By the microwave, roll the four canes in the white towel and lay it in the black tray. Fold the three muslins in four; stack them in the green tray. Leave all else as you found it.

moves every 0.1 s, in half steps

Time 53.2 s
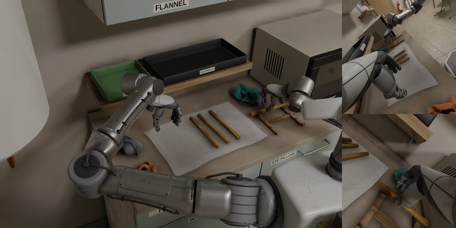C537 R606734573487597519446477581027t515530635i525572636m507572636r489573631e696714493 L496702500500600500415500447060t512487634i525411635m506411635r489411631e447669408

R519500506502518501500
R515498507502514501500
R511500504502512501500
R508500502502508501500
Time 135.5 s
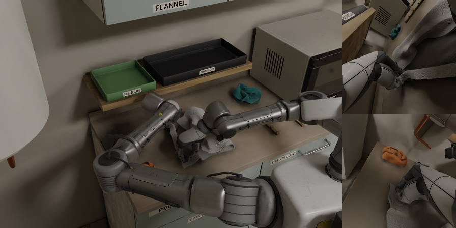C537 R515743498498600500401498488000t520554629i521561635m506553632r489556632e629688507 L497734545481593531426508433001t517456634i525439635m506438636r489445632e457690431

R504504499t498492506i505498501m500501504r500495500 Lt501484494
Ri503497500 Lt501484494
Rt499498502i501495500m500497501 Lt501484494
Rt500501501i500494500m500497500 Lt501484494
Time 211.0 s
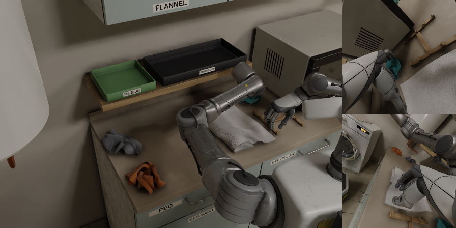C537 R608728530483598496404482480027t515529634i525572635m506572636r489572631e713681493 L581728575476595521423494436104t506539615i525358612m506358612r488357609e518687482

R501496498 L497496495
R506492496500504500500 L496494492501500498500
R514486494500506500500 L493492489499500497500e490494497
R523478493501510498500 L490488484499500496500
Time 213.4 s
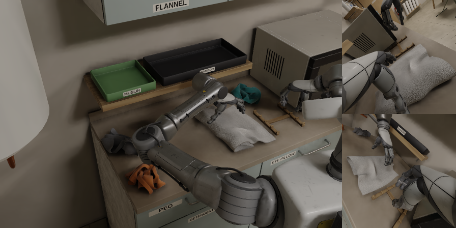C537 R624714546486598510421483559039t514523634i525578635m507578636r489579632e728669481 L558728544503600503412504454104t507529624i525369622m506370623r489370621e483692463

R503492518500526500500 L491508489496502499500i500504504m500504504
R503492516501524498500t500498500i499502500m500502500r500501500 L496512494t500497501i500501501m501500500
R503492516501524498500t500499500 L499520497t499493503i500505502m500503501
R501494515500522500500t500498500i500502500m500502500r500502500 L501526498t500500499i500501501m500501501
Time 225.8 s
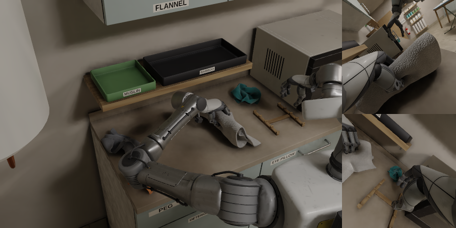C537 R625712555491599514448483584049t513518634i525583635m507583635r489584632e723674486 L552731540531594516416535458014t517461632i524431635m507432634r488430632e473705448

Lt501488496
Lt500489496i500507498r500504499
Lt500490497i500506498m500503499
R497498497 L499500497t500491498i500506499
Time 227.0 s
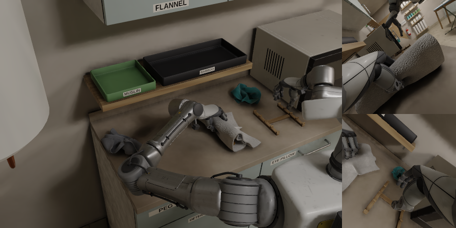C537 R618714553493599512449486585049t513518634i525583635m507583635r489584632e716677491 L550737539534593517417538458017t516465634i525431635m507433635r488433632e472709444

R468508494 Lt499500500i500501500m500498500r500499499
R468510494498502499500 L504504499500500500500t499506500i500497500m500494501r500494499
R470508495496502499500t500499500i500501500m500501500 L504502501t500503500i500499500m500498501r501497499
R474508496 L506500502t499505500i500497500m500495501r501494499
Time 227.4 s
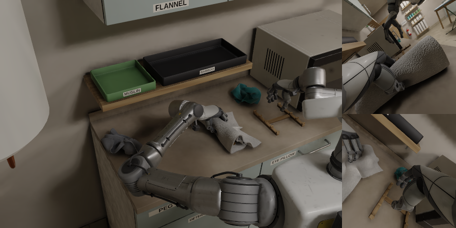C537 R611716552494599510450488586049t513518634i525583635m507583635r489584632e710679495 L550738539534592518418538458026t515470634i525428635m506429635r488429632e472710444

R473508493499502497500 L506498500t500502500i500499500r501497500
R473508493499502497500r500501500 L506496500t499505500i500496500m500494500r500494500
R472508495498502499500t500499500i500501500m500501500 L506494500t500502500i500499500m500497500r500499500
R472510495498502499500 L506494500t499504500i500496500m500494500r500497500
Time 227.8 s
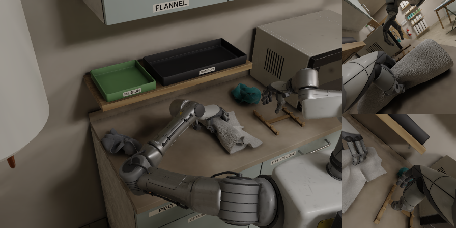C537 R606718552496600508451491587051t513517634i525584635m507584635r489585632e705681499 L551738540534593517418538458035t514475634i525424636m506424635r489424631e473710445

R470512495498502499500 L506494500i500499500m500499500r500499500
R468512494498502499500t500499500r500501500 L504496499t499505499i500496500m500497500r500496500
R470512495 Lt499508499i500494500m500495500r500493500
R470512495499500497500i500501500m500501500r500501500 L501498498t499508499i500493500m500494500r500493500
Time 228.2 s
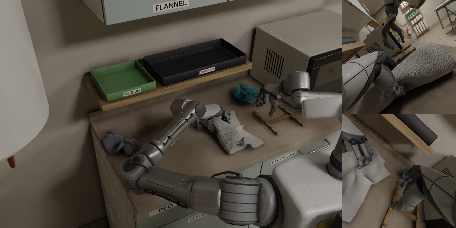C537 R599722551497600507453492588053t513516634i525585635m507585635r489586632e699684502 L552737540534593517418538458046t513482634i525420636m506420635r489419631e473709446

R470514497498502499500 Lt499506500
R470514495498502499500t500499500i500501500r500501500 Li500498500
R472512495498502499500e470504514 Lt500502500i500499500m500499500r500498500
R474510496t500499500i500501500m500501500r500501500 L499492497499500502500t500500499i500499500m500499500
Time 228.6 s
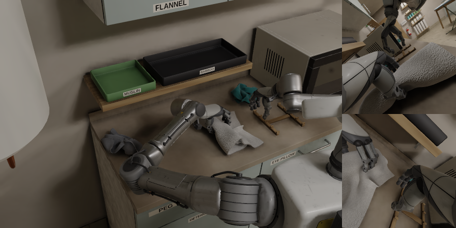C537 R593725550498600505454494588054t513516634i525586635m507586635r489587631e693685504 L552737540534593517418538458057t512489634i525415636m507415635r489415631e473710446

R474510496498502499500 L496486494t500500499i500498500m500498500r500498500
R475510494t500499500i500501500r500501500 L490474493499500504500t500499500m500498500r500498500
R477508495498500499500 L485468489498500508500i500498500m500498500r500498500
R480508496t500499500i500501500m500501500r500501500 L481458488495500509500t500499501i500498500m500498500r500498500
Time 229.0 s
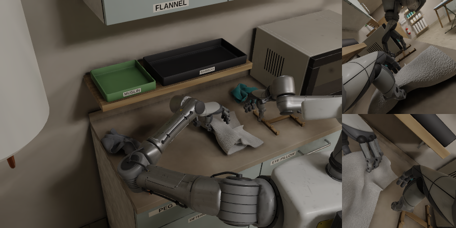C537 R588727549498600504454496589056t513515634i525587635m507587635r489587631e688687506 L550734539532593516417536458059t512489633i525413636m507413635r489413631e472706446

R484506497 L479456487495500509500t500499501
R486506498500502500500t500499500i500501500m500501500r500501500 L479456487496500507500i500498500m500498500r500498500
R488504498 L481460488496500507500
R492504498t500498500i500501500m500501500r500501500 L484468491496500507500t500502500i500497500m500497500r500497500
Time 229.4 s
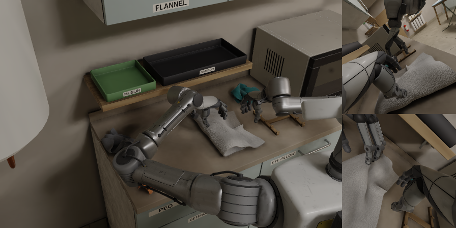C537 R584729549498600503455496589057t513514634i525587635m507588635r489588631e684688507 L546726537526596514415529457060t512488634i525411636m507411635r489411631e469700446

R495502496498500499500r500501500 L490476493
L496488494
hold
L501498498
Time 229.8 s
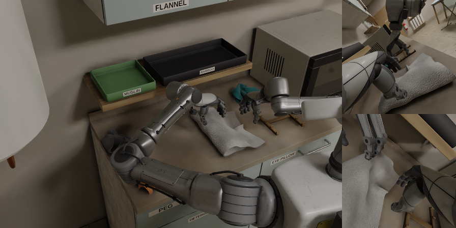C537 R583729549499600502455497589059t512513634i525588635m507588635r489589631e683688507 L543722536524596512414527456064t512490634i525409636m507409635r489408631e468697446

hold
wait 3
R504498499 L504500499
hold
L503498499
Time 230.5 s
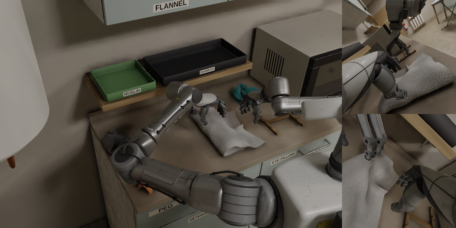C537 R584729549499600502455497589059t512513634i525588635m507588635r489589631e684688507 L544722536524596512414527456064t512490634i525409636m507409635r489408631e468697446

hold
hold
R497502497i500501500m500501500r500501500
R494506498t500499500i500502500
R490512497m500501500r500501500
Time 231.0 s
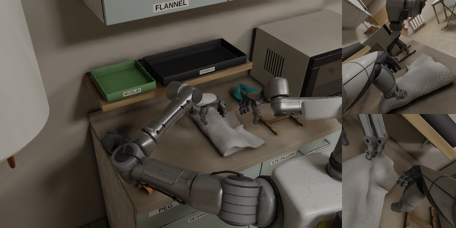C537 R583730549499600502455497589060t512513634i525589635m507589635r489589631e683689507 L544722536524596512414527456064t512490634i525409636m507409635r489408631e468697446

R487516496t500499500m500501500r500501500
R485520495r500501500
R483524495t500499500i500501500m500502500r500502500
R483526495t500499500
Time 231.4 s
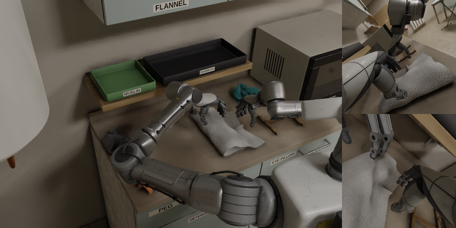C537 R580734549499600502455497589062t512512634i525590635m507590635r488591631e680692507 L544722536524596512414527456064t512490634i525409636m507409635r489408631e468697446

R485526495t500498500i500502500
R489524496i500501500
R495522496500500500500
R499520497
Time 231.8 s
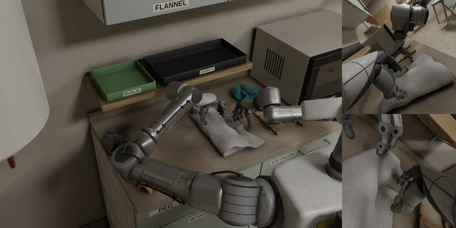C537 R577740548499600502455498589065t512510634i525591635m507591635r488592631e677695507 L544722536524596512414527456064t512490634i525409636m507409635r489408631e468697446

R501516498
R501514498
R501512498t500499500i500502500m500502501r500502500
R503506499m500502500
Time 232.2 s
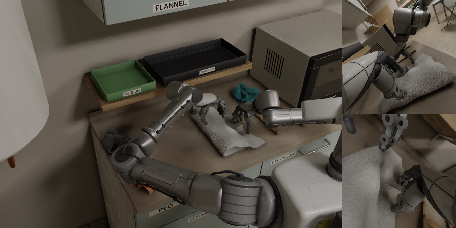C537 R577743548499600502455498589066t512510634i525592635m507591635r488592631e677697507 L544722536524596512414527456064t512490634i525409636m507409635r489408631e468697446

R504504499t500498500m500502500r500502500
R506504502t499496500i500503500m499503500r500502500
R509504505
R513504506t499494499i500504500m499504500r500502500e506494500
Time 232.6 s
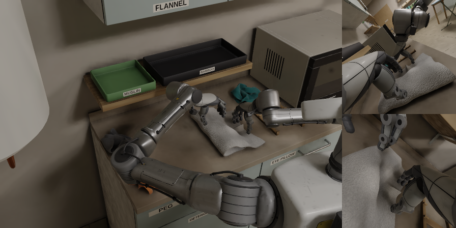C537 R577743549499600502455498589070t512508634i525594635m506594635r488595631e677697507 L544722536524596512414527456064t512490634i525409636m507409635r489408631e468697446

R515504507
R517504507t499495499i500504500m500505500r500503500
R516504509t499496500i500504500
R517504512t499496500i500505500m500504500r500503500
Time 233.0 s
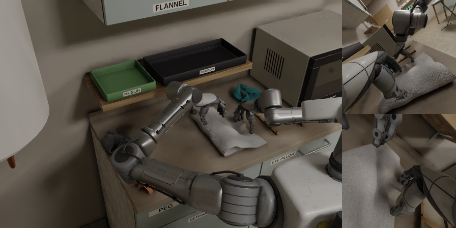C537 R580743550499600502455498589080t511503633i525598635m506599635r488597631e679696507 L544722536524596512414527456064t512490634i525409636m507409635r489408631e468697446

R519502512t499497500m500503500r500502500
R519502512t500497500i500504499m500503500r500503500
R519502512t499497500i500504499m500504500r500503500
R519502512
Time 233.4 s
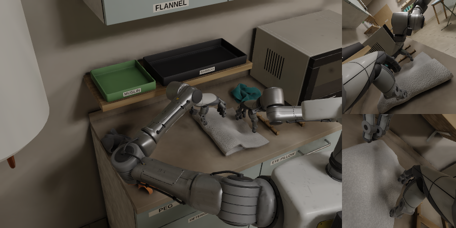C537 R583743553499600502455498589089t510498633i525603635m507603635r488601632e682696506 L544722536524596512414527456064t512490634i525409636m507409635r489408631e468697446

R519502512t500498500i500503500m500503500r500503500
R520502511m500502501
R520502511t500499501i500502501m499502501r500503500
R517502512
